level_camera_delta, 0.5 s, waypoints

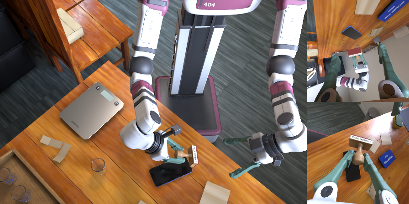R 97 927 284, 67 74 -6, 4 -11 -99, 21. L 260 902 267, -76 64 -10, 4 -11 -99, 100. Camera 1841, 1 89 46, 100 -1 0

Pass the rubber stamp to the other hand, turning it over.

R560496480499500483479 L499501501499503501500
